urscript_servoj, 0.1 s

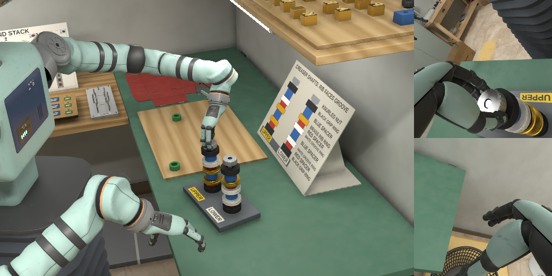R joints 21 52 -15 124 75 -90 78, 441 -221 1056, 0 35 -94, 100 0 0, 81, tips 13 -10 103, 18 89 104, 3 90 105. L joints 41 60 -40 79 139 -100 -56, 447 309 981, 0 0 -100, 22 98 0, 31, tips 19 -16 104, 20 -60 106, 3 -58 105. Torso joints 362. Base. Camera 643 -1045 1765, -13 86 -49, 99 12 -6
servoj([0.3607, 0.9044, -0.2584, 2.1687, 1.3098, -1.5668, 1.3574]) # right
rq_move(0) # right
set_thumb([0.013, -0.010, 0.103]) # right
set_index([0.018, 0.089, 0.104]) # right
set_middle([0.003, 0.090, 0.105]) # right
servoj([0.7195, 1.0507, -0.6955, 1.3702, 2.4219, -1.7494, -0.9780]) # left
rq_move(158) # left
set_thumb([0.019, -0.016, 0.104]) # left
set_index([0.020, -0.060, 0.106]) # left
set_middle([0.003, -0.058, 0.105]) # left
set_torso([0.362])
set_base([0.000, 0.000, 0.0000])

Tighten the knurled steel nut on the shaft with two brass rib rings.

servoj([0.3594, 0.9055, -0.2578, 2.1722, 1.3099, -1.5676, 1.3595]) # right
servoj([0.7683, 1.0205, -0.7309, 1.3180, 2.4755, -1.8808, -1.0452]) # left
rq_move(205) # left
set_thumb([0.012, -0.041, 0.097]) # left
set_index([0.018, -0.045, 0.102]) # left
set_middle([0.005, -0.047, 0.101]) # left
set_base([0.000, 0.000, 0.0005])
